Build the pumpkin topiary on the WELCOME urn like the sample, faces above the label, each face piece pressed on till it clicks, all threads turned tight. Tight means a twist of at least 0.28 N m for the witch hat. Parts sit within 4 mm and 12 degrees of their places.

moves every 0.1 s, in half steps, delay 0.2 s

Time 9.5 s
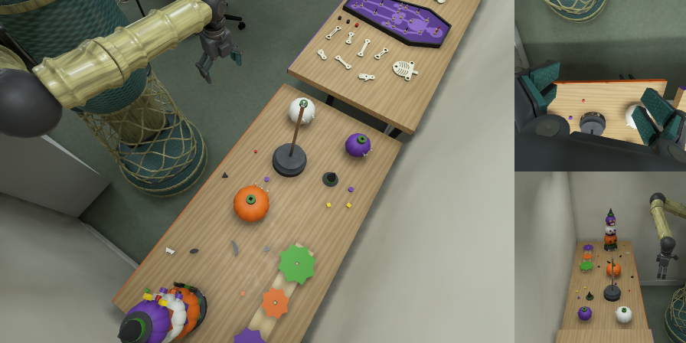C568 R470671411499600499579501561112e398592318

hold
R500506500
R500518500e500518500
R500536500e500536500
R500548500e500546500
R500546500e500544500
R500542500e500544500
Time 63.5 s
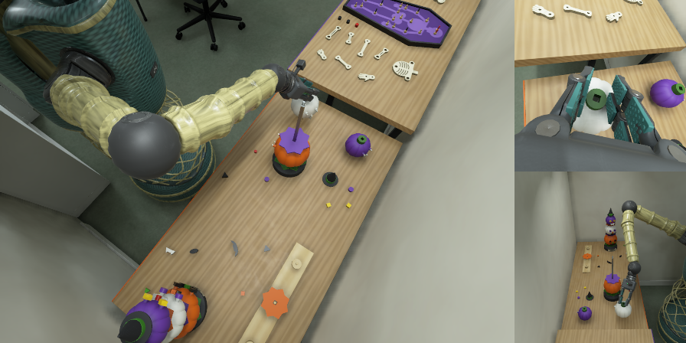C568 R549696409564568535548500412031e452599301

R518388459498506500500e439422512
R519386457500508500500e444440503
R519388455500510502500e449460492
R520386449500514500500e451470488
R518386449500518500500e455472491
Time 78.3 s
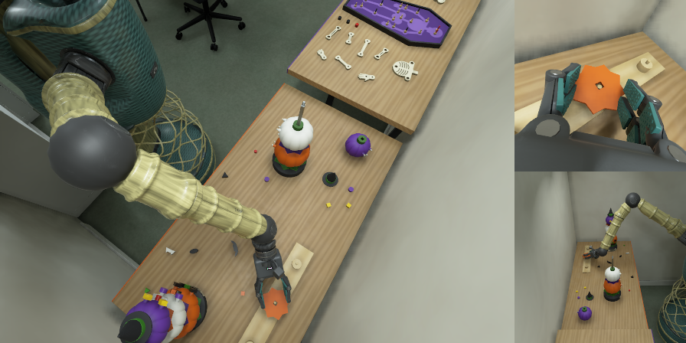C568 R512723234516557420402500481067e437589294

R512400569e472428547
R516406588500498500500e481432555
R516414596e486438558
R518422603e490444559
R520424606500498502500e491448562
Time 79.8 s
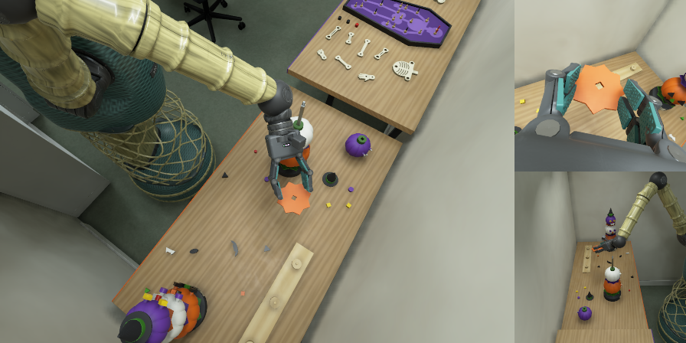C568 R523660301520557421403501475067e421547335

R513428608500496500500e487478554
R513428608e487480554
R513428610500498500500e491484555
R513434610500498502500e495486556
R513448608500498500500e502490558
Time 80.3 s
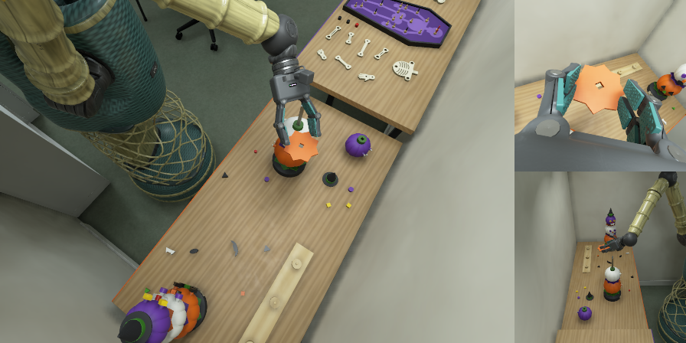C568 R527639332523558422404501472067e416540350

R513470602500498500500e509496556
R509504572500498500500
R507532541
R503538513
R500528502
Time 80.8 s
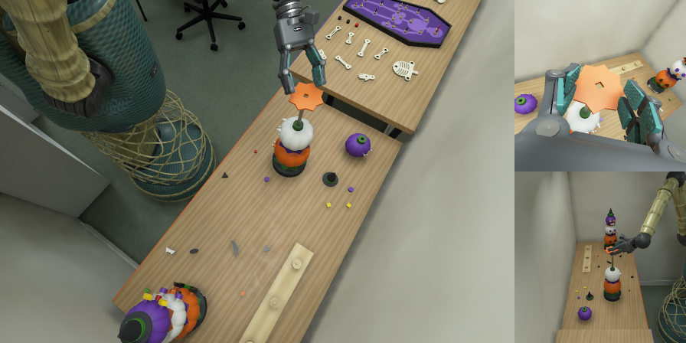C568 R530628359524557422404500471067e418538365

R498512500
hold
R500500500
hold
hold
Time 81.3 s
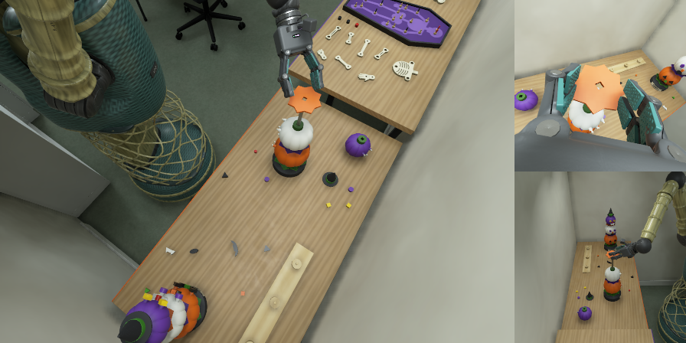C568 R530634361524558422404500470067e420539367

R500502500
R500506500
R500510500
R500510500
R500508500
R500508502
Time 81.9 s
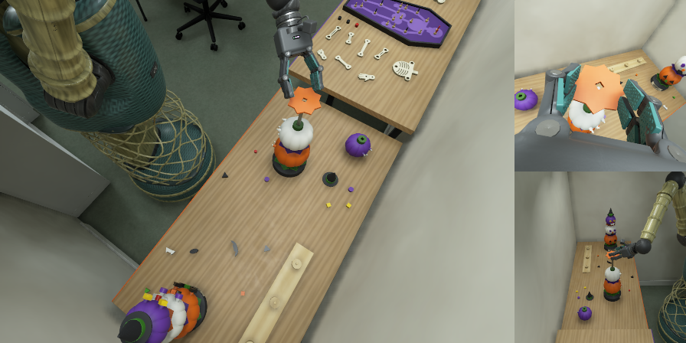C568 R531635361524558422404500470067e421540367

R500510502
R500510500
R500508500
R500508500e506502491
R500508502e506504491
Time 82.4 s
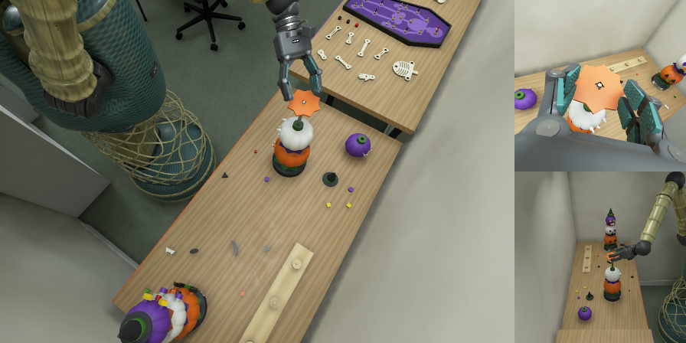C568 R530638361524558422404500471067e422540368

R500510500e505502497
R500510500e504502501
R500508502e504502501
Re502502500
hold
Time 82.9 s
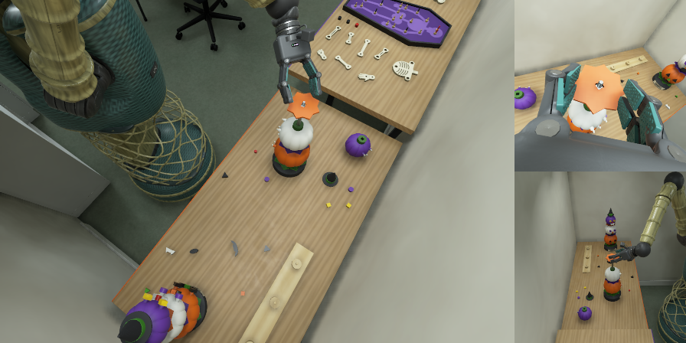C568 R531641361524558422404500470067e424541367

hold
R500512500
R500528500
R500552500
R500568502
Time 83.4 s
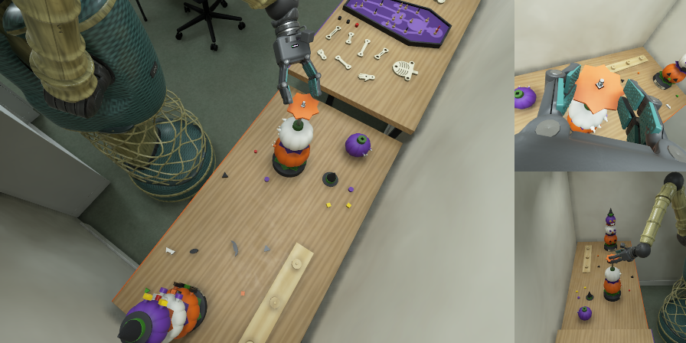C568 R530642361524558422404500471067e425541367

R500570502e537522507
R500564500
R500548498
R500530502
R500512502
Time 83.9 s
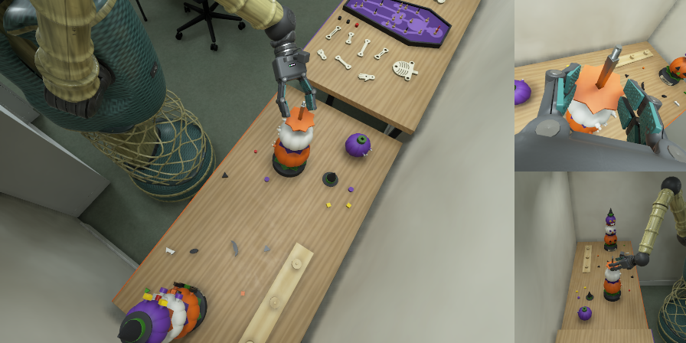C568 R531659361524558422404500471067e433546370

hold
hold
hold
R500500502500500500516
hold
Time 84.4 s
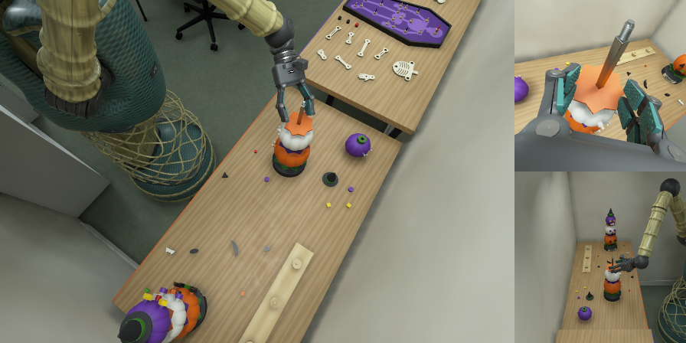C568 R531663361524558422404500470067e435548371

hold
hold
R500498502
R496492509
R493484519
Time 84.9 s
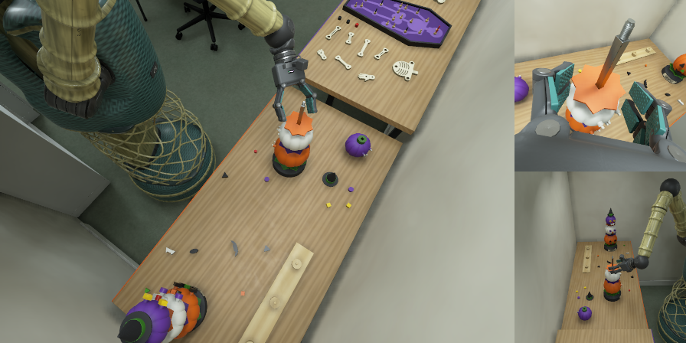C568 R530663361524558422404500470083e435548371

R489472536
R485460552500498500500e478484515
R487452563500494500500
R498448561500488500500
R531450549498474500500
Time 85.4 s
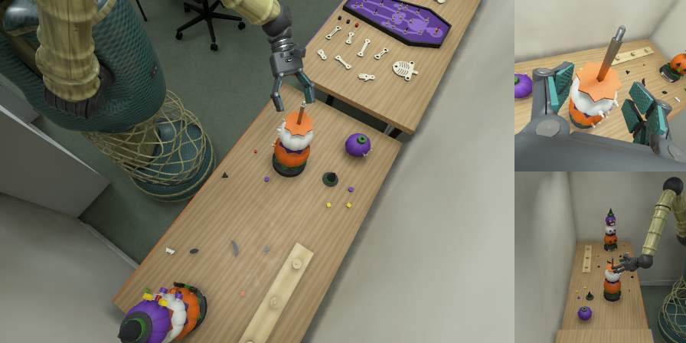C568 R528657368525558422405500470083e432545374

R562458533496460499500e488494481
R581472513497450497500e498500458
R586482500499446498500e499502446
R585486496497444497500e500506438
R585490496497442495484e505512429
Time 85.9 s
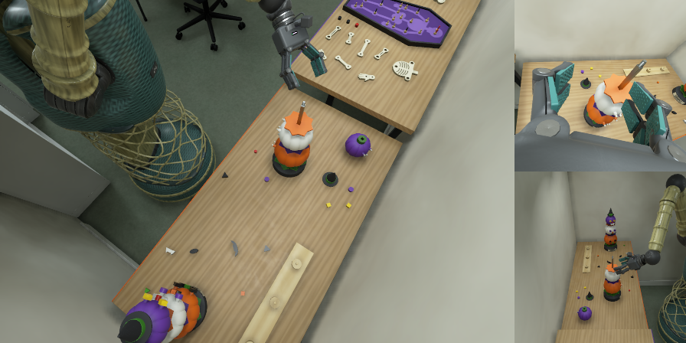C568 R536646380542556429414500449083e427542372

R584496491499442496500e509516420
R583500489499442498470e513524413
R578504492499442498500e516532407
R574510493499442496500e519540404
R572514493501442496500e523546403
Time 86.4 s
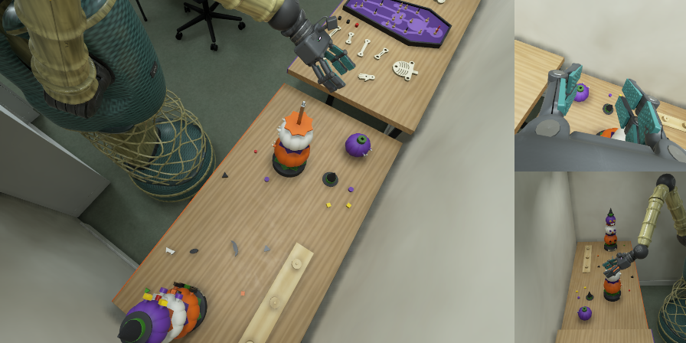C568 R559643378573554458450500413063e429546354

R566520491500442498500e527554404
R560526492500444498500e528560408
R553532492500446498500e529562421
R545536492500448498500e532560436
R539538491502450500500e533556450
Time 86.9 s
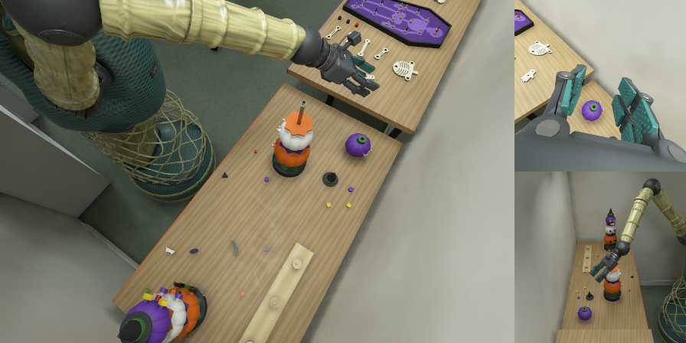C568 R580647377585552504505499400051e435558331

R535542490502450500500e538558460
R533546490502450500500e542558471
R529554489500450500500e549564477
R528562488500450500500e554574480
R526572486500452500500e562580490
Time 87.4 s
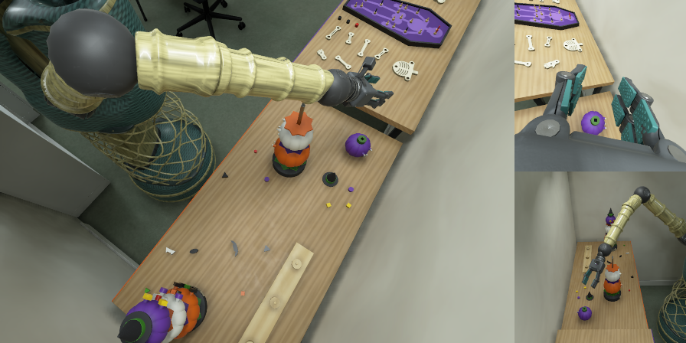C568 R591657375574552542549500413051e445572321

R525580483500454502500e568580508
R522590485500456502500e571590513
R520600484500460500500e571596519
R516604485500470500500e564590524
R513594491500480500500
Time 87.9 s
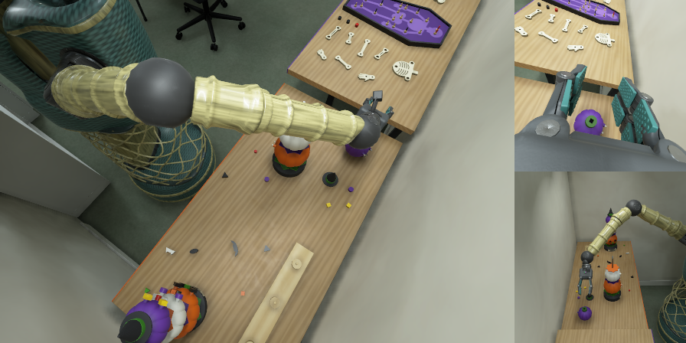C568 R597677371548553569582500443051e462592321

R505566497500490500500
R500538498
R498514500498500500500
hold
R500498502500500500500
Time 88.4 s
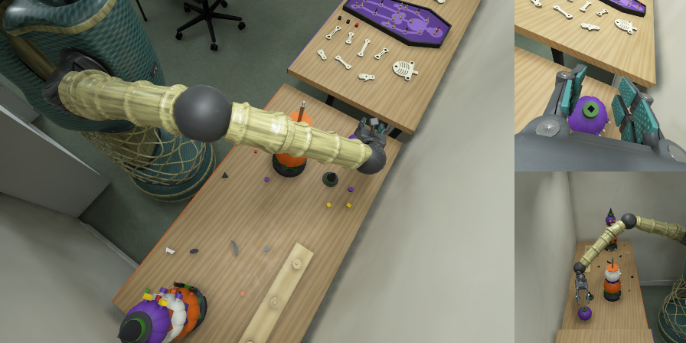C568 R600698368536553577591501458052e473610324

hold
R500502500
R500508500
R500518502
R500532502
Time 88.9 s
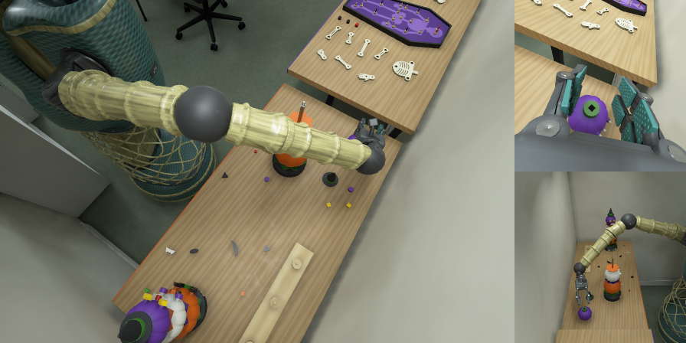C568 R600699368536553577591501458052e473611324

R500542500
R500542500
R500536500
R500522500
R500512500
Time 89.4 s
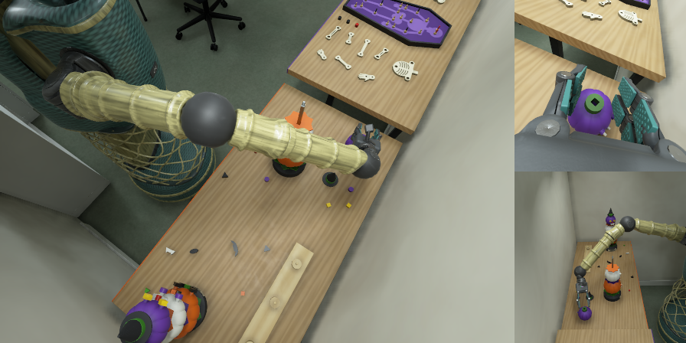C568 R600707368535554577591501458051e475616324

hold
hold
R500498502500500500468
hold
hold
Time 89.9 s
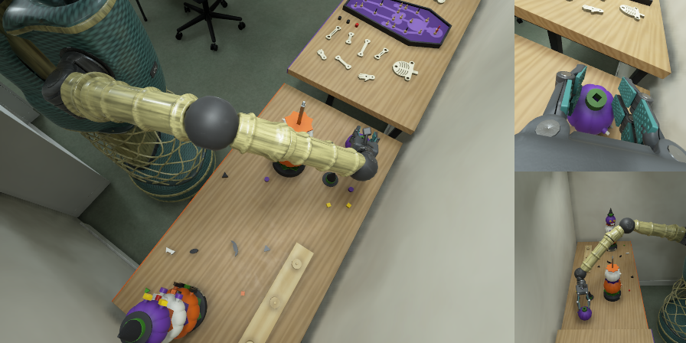C568 R600711368536553577591501458052e476618324

hold
hold
hold
R500486500
R498468500
R492432498500506500500e476448490
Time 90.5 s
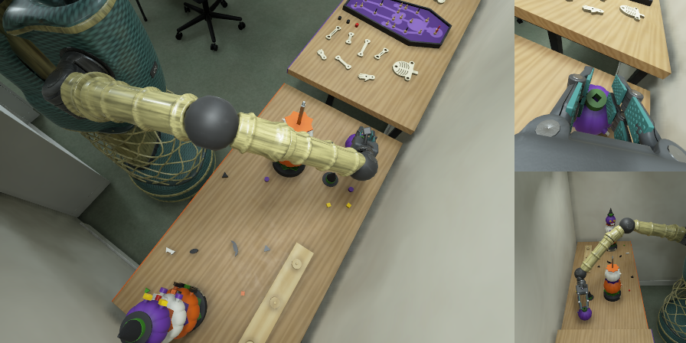C568 R600711368535553577591501458031e476618324

R486402499500512500500e459420484
R475384494500522500500
R465386494498530500500
R459396490500538500500
R458404488500542500500
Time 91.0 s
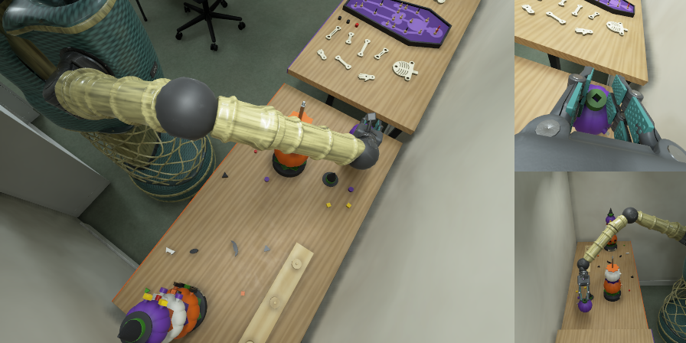C568 R596689367545553572584500446031e468602321

R460414488500546502500
R464420489500548502500
R465426492500548500500
R465432490500548500500
R466436488500548500500
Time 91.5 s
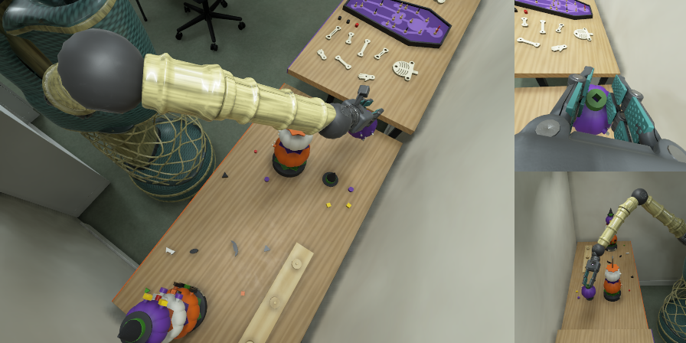C568 R586665364571553547555500416031e445574317

R467438490500548500500e448474477
R465440490500550500500e458470496
R465436490500552500500e463462518
R461434491500552500500e465450541
R459434490500554502500e470440565
